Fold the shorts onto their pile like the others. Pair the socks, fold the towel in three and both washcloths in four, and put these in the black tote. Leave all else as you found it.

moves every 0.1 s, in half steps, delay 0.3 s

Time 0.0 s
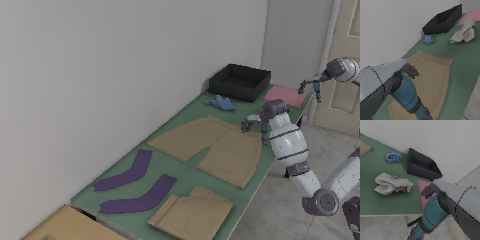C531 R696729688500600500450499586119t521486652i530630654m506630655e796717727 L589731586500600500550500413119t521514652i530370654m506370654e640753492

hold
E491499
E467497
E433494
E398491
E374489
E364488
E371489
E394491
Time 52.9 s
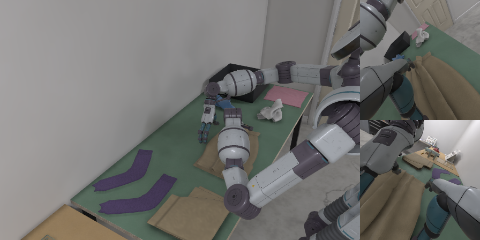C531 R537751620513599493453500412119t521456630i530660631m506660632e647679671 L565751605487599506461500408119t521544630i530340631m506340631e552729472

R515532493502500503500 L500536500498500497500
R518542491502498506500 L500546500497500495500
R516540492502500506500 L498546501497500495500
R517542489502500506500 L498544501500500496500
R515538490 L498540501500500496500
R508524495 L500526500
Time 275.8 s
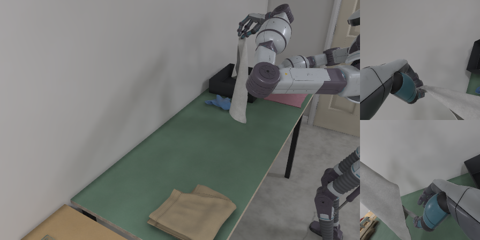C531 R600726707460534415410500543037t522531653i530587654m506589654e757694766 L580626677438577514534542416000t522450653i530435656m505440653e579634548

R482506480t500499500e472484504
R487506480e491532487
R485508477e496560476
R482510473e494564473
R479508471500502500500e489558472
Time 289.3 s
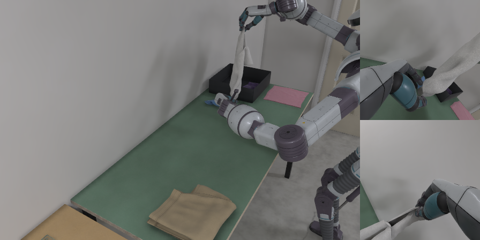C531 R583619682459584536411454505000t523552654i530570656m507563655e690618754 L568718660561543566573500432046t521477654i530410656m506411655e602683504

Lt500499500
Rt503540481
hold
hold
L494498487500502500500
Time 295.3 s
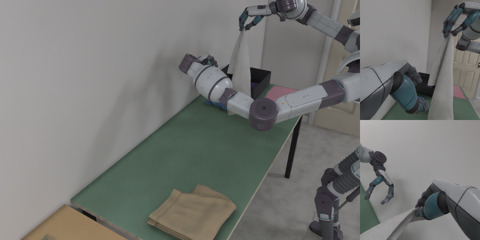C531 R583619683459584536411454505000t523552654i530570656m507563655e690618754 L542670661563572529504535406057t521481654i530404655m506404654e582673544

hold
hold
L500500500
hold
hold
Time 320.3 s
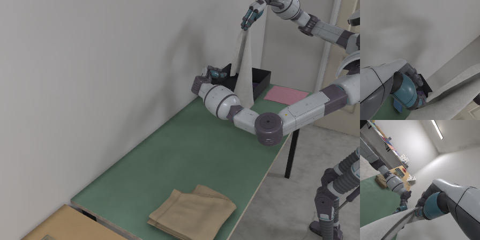C531 R587619689450586490452462421000t523552654i530570656m507562654e707640767 L554681675585521549550500413031t522466653i530416654m506414654e589687536

L532502515
L531502518
L530502521
L529502522
L526504521
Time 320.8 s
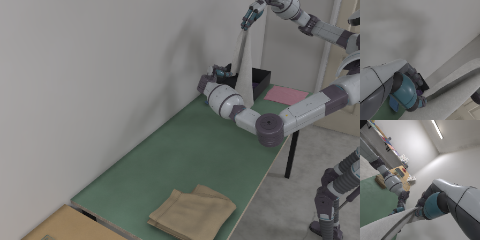C531 R587619689450586490452462421000t523552654i530570656m507562654e707640767 L562682679585521549550500413036t521470653i530414655m506414655e590688535

L520502516
L515502512
hold
L502502503
hold
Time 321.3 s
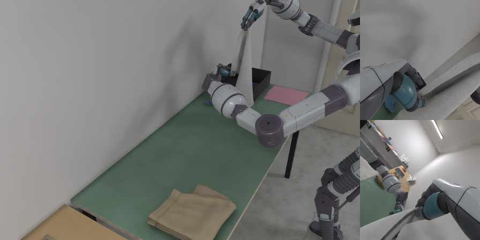C531 R587619689450586490452462421000t523552654i530570656m507562654e707640767 L568682684585521549550500413036t521470653i530414655m506414655e590689536

hold
hold
hold
hold
hold
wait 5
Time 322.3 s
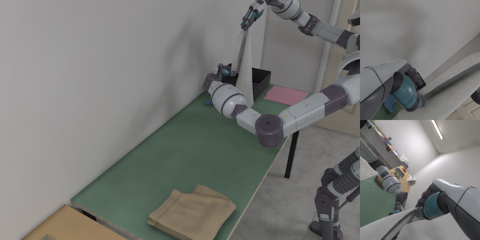C531 R587619689450586490452462421000t523552654i530570656m507562654e707640767 L569683684585521549550500413036t521470653i530414655m506414655e590689536

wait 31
Lt500497500i500503500m500504500
Lt500495500i500505500m500506500
hold
Lt500496500i500505500m500506500
Lt500497500i500505500m500506500
Lt500497500i500505500m500506500
Lt500497500i500505500m500506500
Lt500496500i500505500m500506500
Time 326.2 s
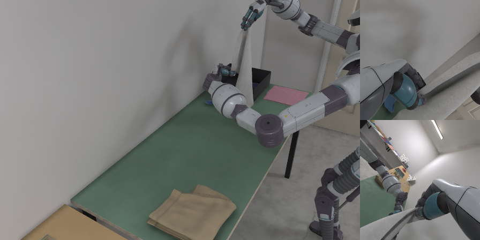C531 R587619689450586490452462421000t523552654i530570656m507562654e707640767 L569683684585521549550500413024t521465653i530420655m506421655e590689536

Lt500496500i500505500m500506500
Lt500496500i500506500m500506499
Lt500496500i500506500m500506499
Lt500496500i500506500m500506500
Lt500496500i500506500
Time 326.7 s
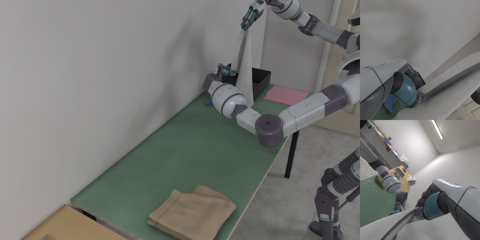C531 R587619689450586490452462421000t523552654i530569656m507562654e707640767 L569683684585521549550500413010t522460653i529427655m506430655e590689536

Lt500496500i500506500m500505500
Lt500495500i500507499
Lt500493500
Lt500491497i500508497m500503498
Lt502476492i499517494m501508496
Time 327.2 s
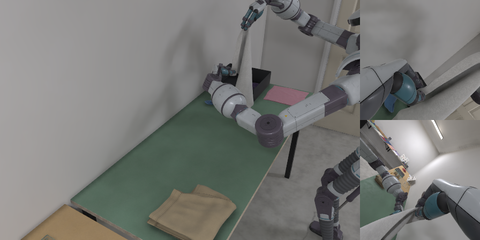C531 R587619689450586490452462421000t523552654i530569656m507562654e707640767 L569683684585521549550500413001t522457654i530434656m506437655e590689536

Lt504464485i498526489m501513494
Lt505459482i498528487m501514493
hold
hold
Lm503511493
Lt506460482
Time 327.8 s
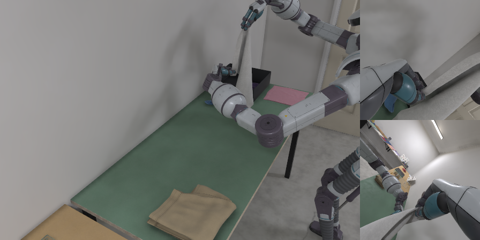C531 R587619689450586490452463421000t523552654i530569656m507562654e707640767 L569682684585520549550500413000t521457654i531438655m505440655e590689536

hold
hold
hold
L496498493498500504500
R504500502498500501500 L491494487497500507500e496480486
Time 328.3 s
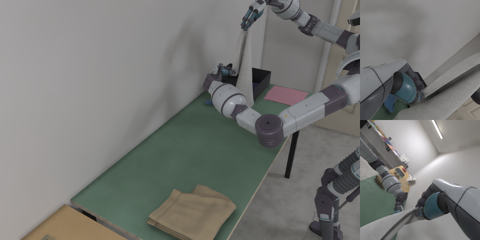C531 R587619689450586490452463421000t523552654i530569656m507562654e707640767 L569682684585520549550500413000t520456654i530438655m504441654e590689536

R505500504499502503500 L485486477498498511500
R506502506498502504500 L481484472497498514500
R509502506498502504500 L477478465495496518500
R510506508498502504500 L476476463496496519500
R511506510498504504500 L476472463496496519500
R511508510498504504500 L479472464496498519500
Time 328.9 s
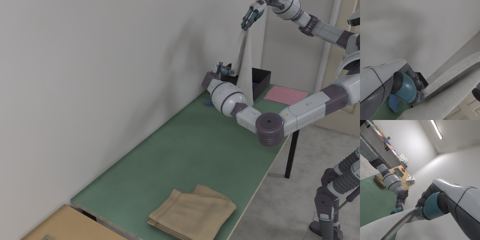C531 R588619690449585489452461422000t523552654i530569656m507562654e708641768 L566681680583527549551502414000t520456654i530438655m504440654e589685533

R513508508496504505500 L480468465494498520500
R513510508496504505500 L481468467494496520500
R514512510496504505500e531510511 L484466465493494522500e501454466
R515512512497506507500 L488460463492492524500
R518514512496506505500 L491456458490492525500
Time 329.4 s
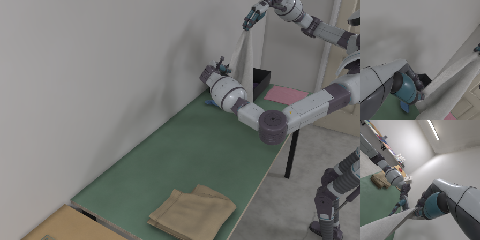C531 R590621691445583489451457424000t523552654i530569656m507562654e713644770 L560675671576542550552507415000t520456654i530438655m504440654e589678526

R519518511494506506500 L499454458489492527500
R519520514494508506500 L501452458489490527500
R519522514496508508500 L504452459490490525500
R519520511496508505500 L509452463490490525500
R518520510496506505500 L510454467490490525500
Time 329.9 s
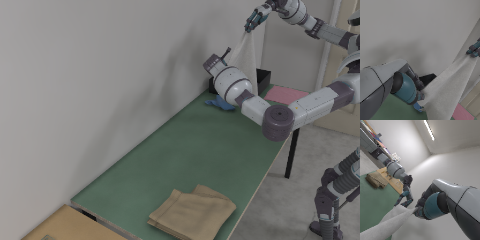C531 R594624694441580489449452428000t523552654i530569656m508562654e722647772 L557665662562560551556512418000t520456654i530438655m504441654e590666516

R516518506497508507500 L513454472490490525500
R514520507497508507500 L513458477489490524500
R513518506496508505500 L518458481488490522500
R514518507494508506500 L518458481490490521500e510464482
R512520507496508508500 L520460482490490521500
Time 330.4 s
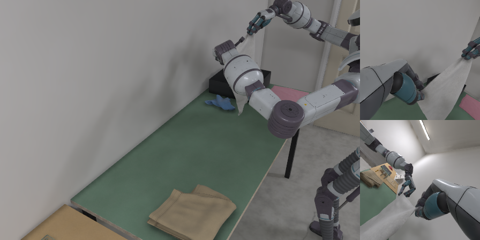C531 R598630697436576490448447434000t523552654i530569656m508562654e731652774 L558654653542576550560518422000t519456654i530438655m504441654e594656507

R513520506497508507500 L521460481488490522500
R509520503498508504500 L521464481490490521500
R509516503498506504500 L518468483490490518500
R507512503498506504500 L514474488493492514500
R505510504 L509482492495496511500
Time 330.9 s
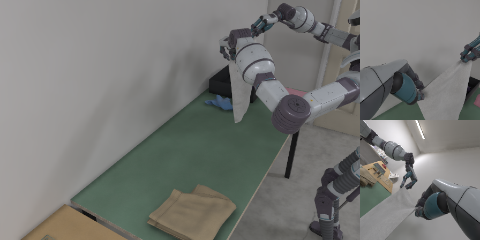C531 R601634697431572491447441439000t523552654i530569656m508563654e739656775 L562644649522587545563523426000t519456654i530438655m504441654e596649503

R502504503499504503500 L504490495497498507500
hold
hold
hold
R501500504
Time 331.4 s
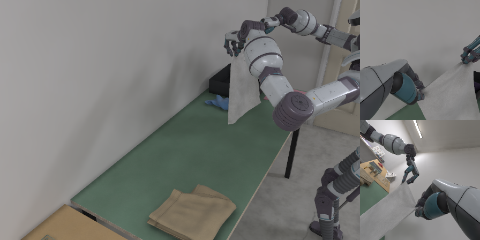C531 R603637697429570492447438442000t523552654i530569656m508563655e742659775 L565638646509591541565526428000t519456654i530438655m504441654e597645502

hold
hold
hold
hold
hold
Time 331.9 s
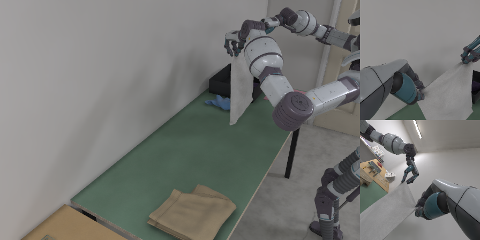C531 R602637697428569492447438442000t523552654i530569656m508563655e742659775 L565638646509591541565526429000t519456654i530438655m504441654e597645502

hold
hold
hold
hold
hold
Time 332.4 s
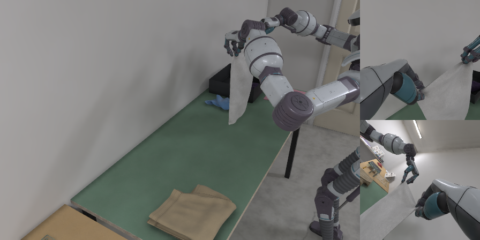C531 R602637697428569492447438442000t523552654i530569656m508563655e742659775 L565638646509591541565526429000t519456654i530438655m504441654e597645502

hold
hold
hold
hold
hold
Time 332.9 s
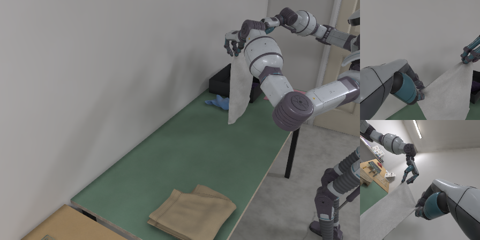C531 R602637697428569492447438442000t523552654i530569656m508563655e742659775 L565638646509591541565526429000t519456654i530438655m504441654e597645502

hold
hold
hold
hold
hold
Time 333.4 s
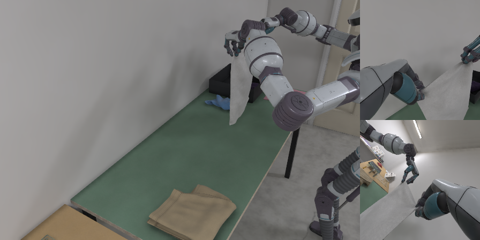C531 R602637697428569492447438442000t523552654i530569656m508563655e742659775 L565638646509591541565526429000t519456654i530438655m504441654e597645502

hold
hold
hold
hold
hold
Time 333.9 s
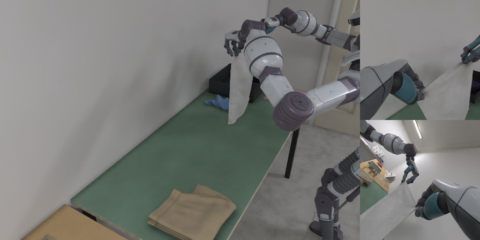C531 R602637697428569492447438442000t523552654i530569656m508563655e742659775 L565638646509591541565526428000t519456654i530438655m504441654e597645502

hold
hold
hold
hold
hold
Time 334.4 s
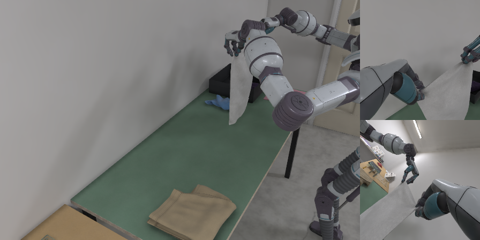C531 R602637697428569492447438442000t523552654i530569656m508563655e742659775 L565638646509591541565526428000t519456654i530438655m504441654e597645502

hold
hold
hold
R484502515501500497500 L482500509
R464502526502500496500 L467500522498500501500
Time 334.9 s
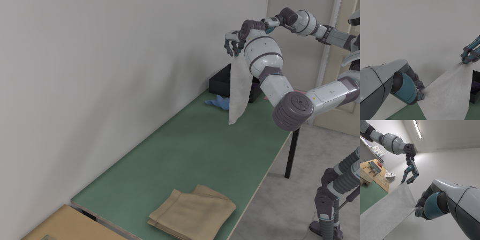C531 R602637697428569492447438442000t523552654i530569656m508563655e742659775 L565638646509591541565526428000t519456654i530438655m504441654e597645502

R453504533504502495500e470490498 L456504531
R451506535505502497500e470488498 L455504534498500501500
R453504533505502497500 L458504530498500501500e479498538
R456502531505500497500 L462500530497500502500e479498538
R458500530505500497500 L461500528e481496536
R459504529504502495500 L462504530499500503500
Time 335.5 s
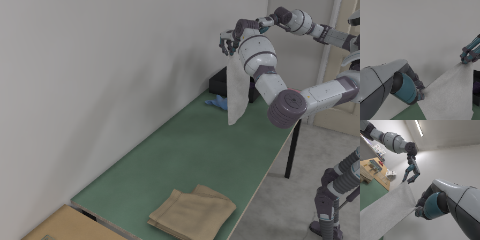C531 R595638702430571493445440441000t523552654i530569656m508563655e737658775 L558639651508591540565526428000t519456654i530438655m504441654e593646509

R471502521 L473502520
hold
hold
L502498496500500500500
L501500497
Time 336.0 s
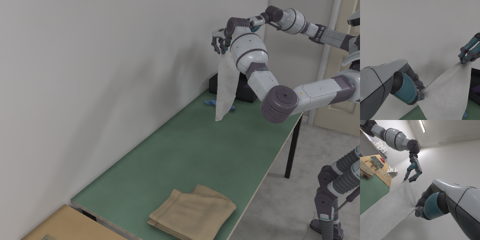C531 R584639709432573495443444439000t523552654i530569656m508563655e729657774 L549639659507592539564526428000t519456654i530438655m504441654e588646517

hold
B500504500
B500510500
B500518499
R497498495 B500524499
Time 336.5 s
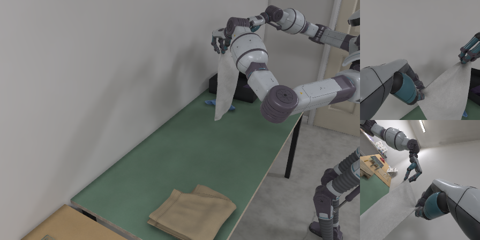C531 R585639709432573496443444439000t523552654i530569656m508563655e729657774 L549639658506592539564526428000t519456654i530438655m504441654e588646517

B499530499
B499533499
B499536499
B500537499
B499538499
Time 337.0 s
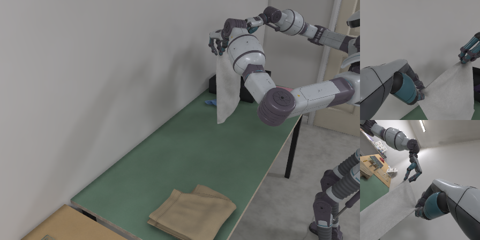C531 R580639702432573496443444440000t523552654i530569656m508563655e724657766 L545639651506592539564526428000t519456654i530438655m504441654e583646510

B499537499
B499534499
B500530499
B500525499
R503500508500500500500 B500519499
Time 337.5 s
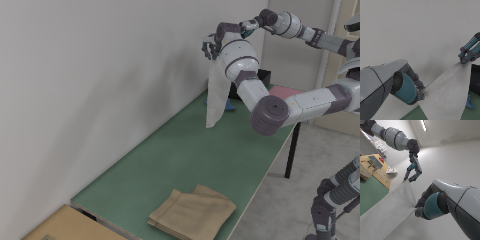C531 R570639686432573496443444440000t523552654i530569656m508563655e715657750 L535639636506592539564526428000t519456654i530438655m504441654e573646495

B500512500
B500506500
hold
hold
hold
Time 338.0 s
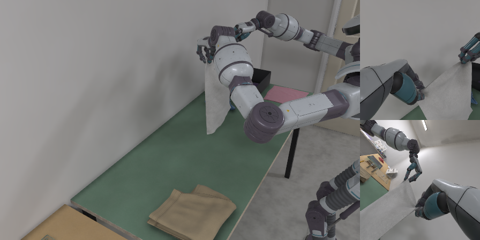C531 R564639676432573496443444440000t523552654i530569656m508563655e709657740 L528640626507592539564526428000t519456654i530438655m504441654e566646485

hold
hold
R499500498500500500500 L499500498
hold
hold
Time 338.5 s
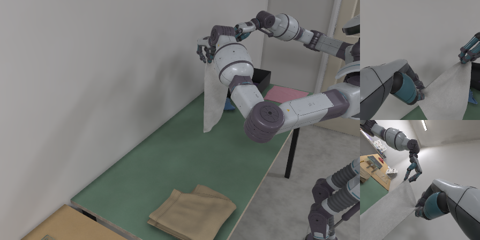C531 R564639677432573496443444440000t523552654i530569656m508563655e709657740 L529639627507592539564526428000t519456654i530438655m504441654e566646485

R496498508 L495500503
R486500512 L484502508
R472500519 L472502516
R460502527 L461504524500500500500
R451502535 L452504532
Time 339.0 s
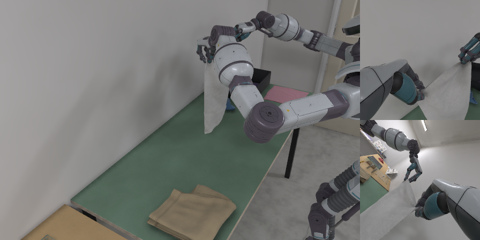C531 R564639676432573496443444440000t523552654i530569656m508563655e709657740 L528639627506592539564526428000t519456654i530438655m504441654e566646485

R446504538 L445504537
R444504542e462500489 L443504538
R443506541e461500488 L442504536
R443506541e459500486 L444506535
R445506539 L444506535
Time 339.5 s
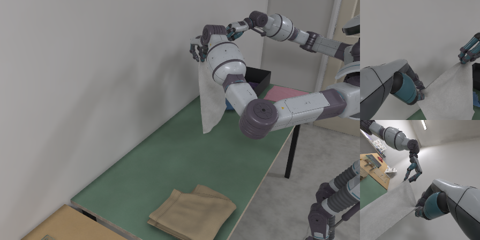C531 R554639683432573496443444440000t523552654i530569656m508563655e702659738 L519640633507592539564526428000t519456654i530438655m504441654e562647493

R443506541 L444506535
R443508541 L444508535e487496549
R445512539 L445508537e489494548
R445512539 L444510535e490496550
R446514538 L444514535
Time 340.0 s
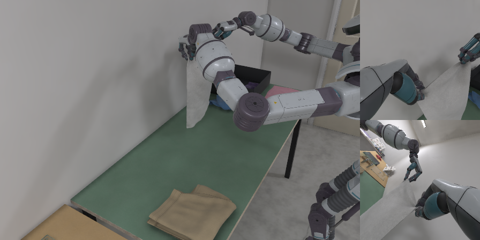C531 R540641692432573496443444440000t523552654i530569656m508563655e691659734 L505641641507592539564526428000t519456654i530438655m504441654e559647506

R446516538 L444518535
R448520537 L448522534
R451522535e461500481 L452524529
R461518528 L461520524
R471512522 L471516517
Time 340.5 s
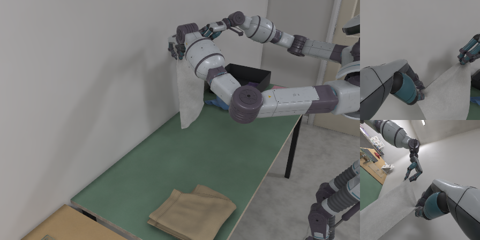C531 R526644701432573495443444440000t523552654i530569656m508563655e679661729 L492644650507592539564526428000t519456654i530438655m504441654e556646519

R486506514 L483506511
R494502506 L492504503
hold
L499502498
hold
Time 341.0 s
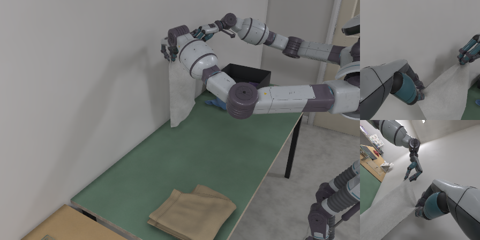C531 R517648707432573496443444440000t523552654i530569656m508563655e672662725 L483648656507592539564526428000t519456654i530438655m504441654e555647528

R501500504500500500500
hold
hold
hold
hold
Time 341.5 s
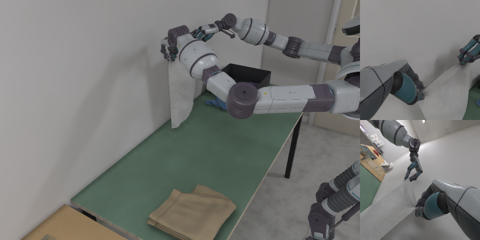C531 R517648707432573496443444440000t523552654i530569656m508563655e671662725 L483648656506592539564526428000t519456654i530438655m504441654e555647529

R501500502 L499504498
R503510501 L501512497
R504520499503502501500 L504524495503500501500e501510483
R511534495503504501500 L511538491
R518538491504504499500 L517544486504498502500
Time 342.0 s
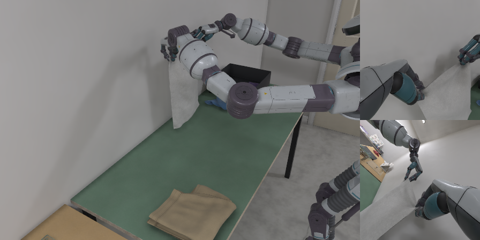C531 R517648707432573496444444440000t523552654i530569656m508563655e671662725 L483648656506592539564526428000t519456654i530438655m504441654e555647528

R528546484504506499500 L527546479504498502500
R534544479506506501500 L535548474503500505500
R543542474e555514525 L542544469502500503500
R547540473503504501500e557510524 L545544467504500502500
R547540473504506499500 L544544468504500502500
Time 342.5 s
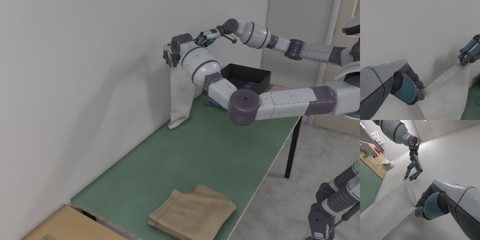C531 R520656705432573499442445440000t523552654i530569656m508563655e677667727 L486656654504591541565529429000t519456654i530438655m504441654e556652521

R544544473504506499500 L542546469505500504500
R543546474504506499500 L542548469504500502500
R541548475504506499500 L542548469504500502500e519518439
R541542475506506501500 L540544471505500504500
R543544474506506501500 L541546468505500504500
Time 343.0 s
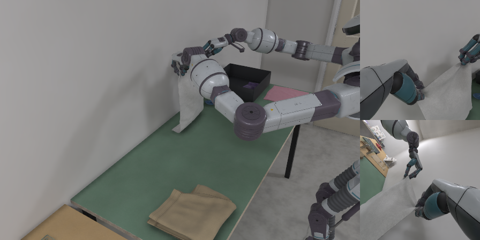C531 R531666698431572505440446441000t523552654i530570656m508563655e690670732 L497666647500590544564534431000t519456654i530438655m504441654e560659505

R543546474506506498500 L541548468504500502500
R543544474506506498500 L542548469504500502500
R541546475504508499500 L540548471504500502500
R542548477506508501500 L540548471505500504500
R541548475506506501500 L540546471503498505500
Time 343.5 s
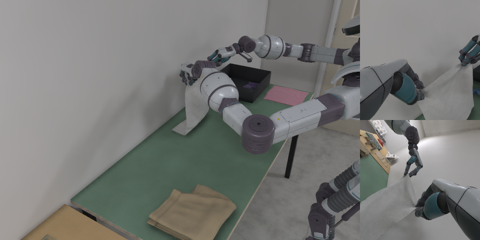C531 R541678691431571511438448441000t523552654i530570656m508563655e700675734 L507677640496588548563539433000t519456654i530438655m504441654e565664491

R541546475506506498500 L540546471503498505500
R541546475506508498500 L539548469505500504500
R539546476507508500500 L539550469505500504500
R539548476506508501500 L539550469504498502500e527508458
R540548478506508498500 L540548471502498503500
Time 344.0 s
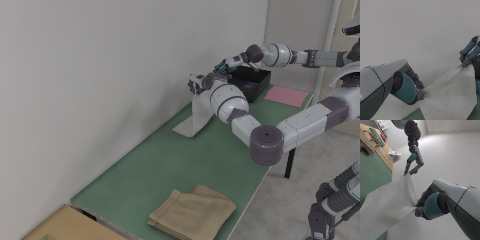C531 R551689684431570517435450442000t523552654i530570656m508563655e708686733 L517688634491586551562545435000t519455654i530438655m504441654e571668480

R542548477506508498500 L539548472503500505500
R541548475507506500500 L540550471503500505500
R539548476506506501500 L539550469505500504500
R539548476507508500500 L539550469505498504500
R539550476506508498500 L538550470505498504500
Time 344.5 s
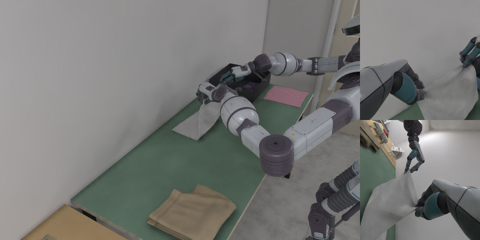C531 R562700678432569524432453444000t523552654i530570656m508563655e716697730 L528699627487583554561550438000t519455654i530438655m504441654e578672470

R541548475507508500500 L538548470503498505500
R540548478507508500500 L538548470503498505500
R541550475507508500500 L540550471503500505500
R539548476506508498500 L539550469505500504500
R539548476506508498500 L539548469505498504500
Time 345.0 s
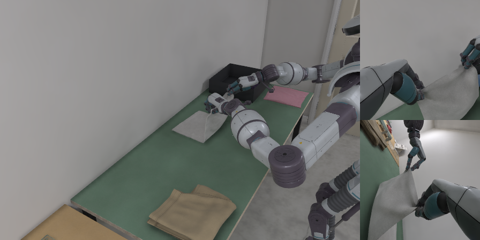C531 R571711671432567530430454445000t523552654i530570656m508563655e724709725 L538711621483580557559555441000t519455654i530438655m504440654e586677461

R539548476507508500500 L538550470503498505500
R542550477507508500500 L539550469503498505500
R542548477507508500500e537536468 L539550469503498505500
R542546477506508498500 L539548469503498505500e543522474
R541548475506508498500 L538548470503498505500
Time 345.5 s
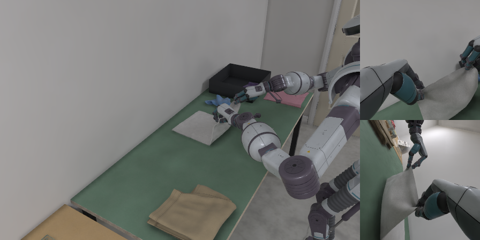C531 R581722664434565536428457446000t523552654i530570656m508563655e732719718 L548722614479577560557559443000t519455654i530438655m504440654e595684454

R541550475506508498500 L538548470505498504500
R541550475507508500500 L539550469504498502500
R542546477507508500500 L539548469503498505500
R539544479507506500500 L538544470503498505500
R534540482506506498500 L533542473502498503500
